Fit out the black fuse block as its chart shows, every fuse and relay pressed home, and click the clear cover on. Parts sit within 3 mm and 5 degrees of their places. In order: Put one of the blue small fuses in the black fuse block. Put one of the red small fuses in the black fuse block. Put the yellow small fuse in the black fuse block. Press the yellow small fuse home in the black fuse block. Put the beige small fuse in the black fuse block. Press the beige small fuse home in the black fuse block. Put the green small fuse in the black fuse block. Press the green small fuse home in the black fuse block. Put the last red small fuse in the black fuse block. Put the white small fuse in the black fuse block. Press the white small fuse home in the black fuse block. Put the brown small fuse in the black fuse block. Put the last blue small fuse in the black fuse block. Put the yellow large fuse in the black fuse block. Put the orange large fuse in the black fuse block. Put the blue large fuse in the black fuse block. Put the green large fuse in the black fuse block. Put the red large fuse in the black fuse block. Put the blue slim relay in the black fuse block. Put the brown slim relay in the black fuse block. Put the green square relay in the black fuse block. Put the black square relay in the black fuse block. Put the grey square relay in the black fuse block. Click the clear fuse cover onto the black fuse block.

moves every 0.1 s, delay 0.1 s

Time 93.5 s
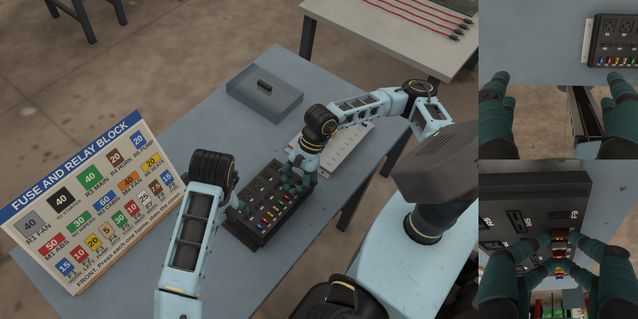C555 R542736392473589463575495434022t518481630i519520631m481511628r481489628e628697439 L494692341500600500565500576112t519566631i519434631m481434631r481566631e483657268

R507476505i500501500m500508502r500493502
R518476517r500495501
R531480530r500497501
R541487539501500501500m500502501
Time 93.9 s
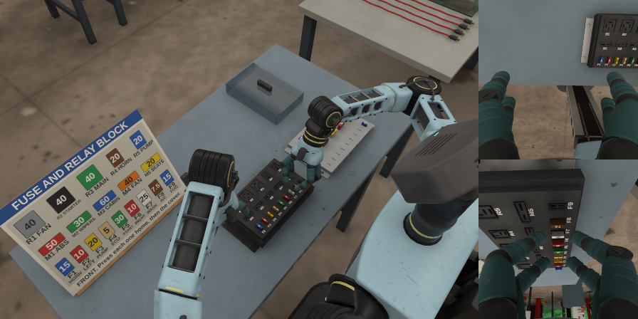C555 R545729396473589464575496434027t519478631i519522631m481520630r481480630e634693439 L493692340500600500565500576112t519566631i519434631m481434631r481566631e483657267

R546493544
R548497546
R549499547
R548500547501499500500
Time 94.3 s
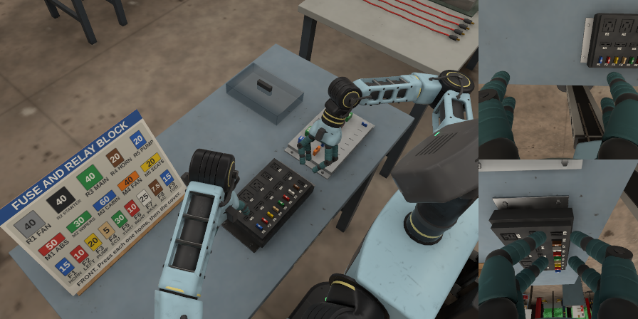C555 R560726410471589464575497433027t519478631i519522631m481521631r481479631e653685434 L494692341500600500565500576112t519566631i519434631m481434631r481566631e483657267

R548500547
R548500546501500501500
R549499546
R549499546
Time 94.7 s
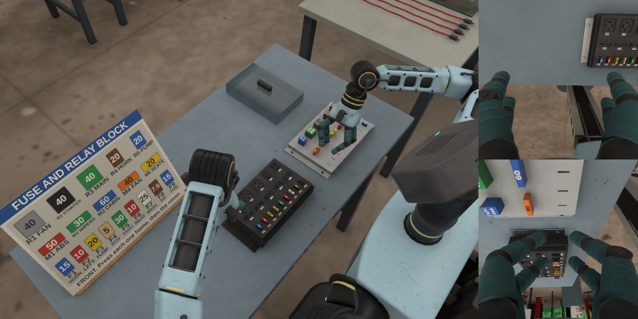C555 R573726424471589465575498434027t519478631i519522631m481521631r481479631e664678428 L494692341500600500565500576112t519566631i519434631m481434631r481566631e483657267

R548500546501500500500
R548501546e515491485
R548503546502500500500
R546510545
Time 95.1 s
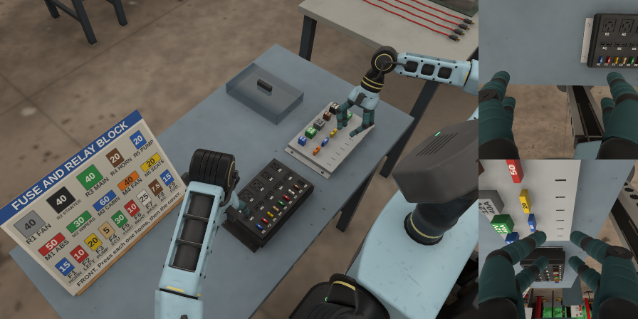C555 R589726440470589465575499434027t519478631i519522631m481521631r481479631e672672421 L494692341500600500565500576112t519566631i519434631m481434631r481566631e483657268

R542520541
R533530531
R522535520
R512533510
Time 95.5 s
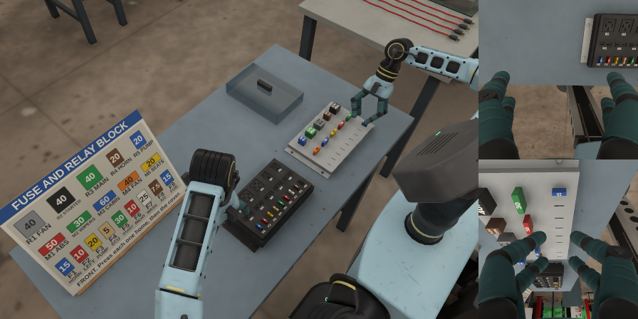C555 R602732455469589466575500434027t519478631i519522631m481521631r481479631e673672420 L494692341500600500565500576112t519566631i519434631m481434631r481566631e483657267

R505528503
R502520500
R501514499
R500508499
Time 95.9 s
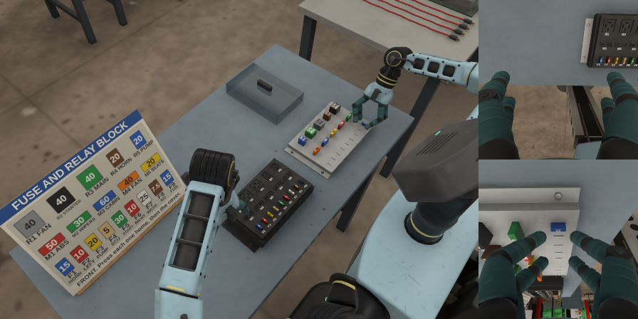C555 R605742457470589466575500434027t519478631i519522631m481521631r481479631e672673422 L494692341500600500565500576112t519566631i519434631m481434631r481566631e483657267

hold
hold
hold
hold
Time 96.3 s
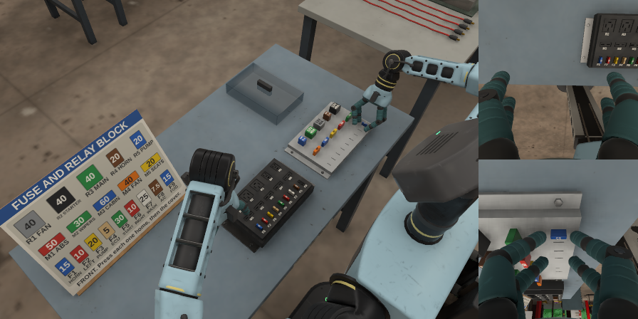C555 R605744457470589466575500434027t519478631i519522631m481521631r481479631e672673422 L494692341500600500565500576112t519566631i519434631m481434631r481566631e483657268

hold
hold
R500499498
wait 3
R500499499499500500500t500505500i500494500m500494500r500506500
R500499499499500501500t500503500i500497499m500497499r500502499
Rt500506498i500490497m500489496r500510497
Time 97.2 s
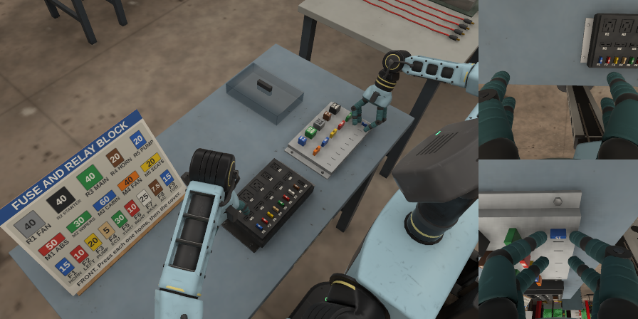C555 R605744457470589466575500434023t519481631i519520631m481519631r481481631e672673422 L494692341500600500565500576112t519566631i519434631m481434631r481566631e483657268

Rt500504500i500495500m500495500r500504500
Ri500497501
Rt500497501i500503501m500499502r500501502
Rm500497501r500503501
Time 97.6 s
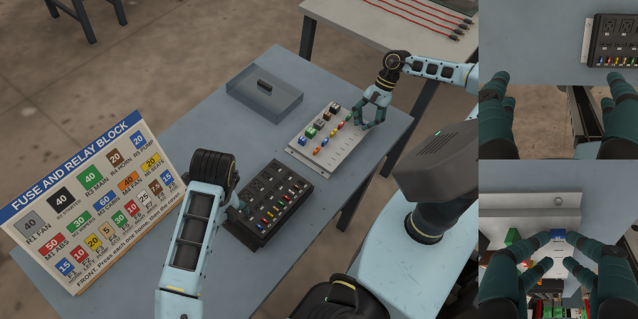C555 R605744457469589465575500434017t519483631i519517631m481514631r481486631e672673422 L494692341500600500565500576112t519566631i519434631m481434631r481566631e483657267

Rt500501500i500499500m500499500r500502500
Rt500508497i500488496m500491496r500508496
R500498499t500515495i500479492m500483492r500516492
R500493499t500501500i500498500m500498500r500502500
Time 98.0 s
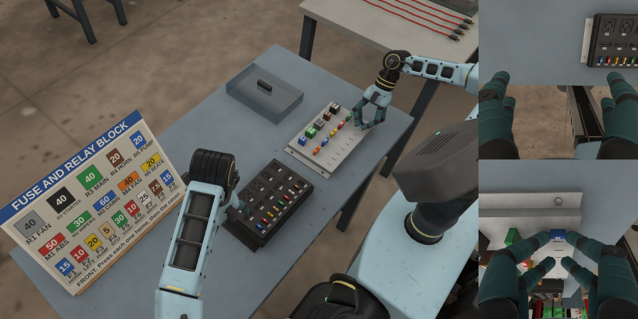C555 R605744457469589465575500434014t519485630i519515631m481506629r481493628e672673422 L494692341500600500565500576112t519566631i519434631m481434631r481566631e483657268

R500487498t500506498i500490496m500494498r500506498
R496481494t500511495i500481491m500487493r500514493
R490476489t500515494i500477489m500482490r500519490
R478475477500500499500i500477489m500482490
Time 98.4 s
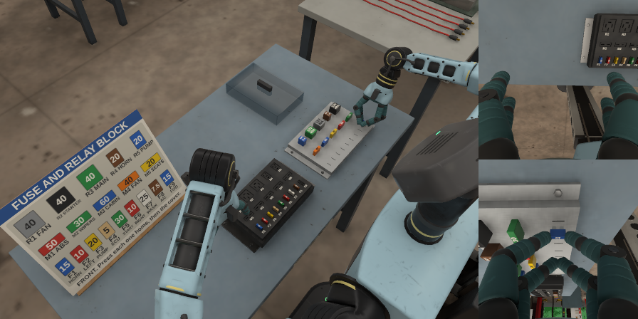C555 R604739456469589466575500434013t519485630i519515630m481505629r481494628e672672421 L494692341500600500565500576112t519566631i519434631m481434631r481566631e483657268

R467476465499500499500
R458482456
R453487452
R451493450499499499500
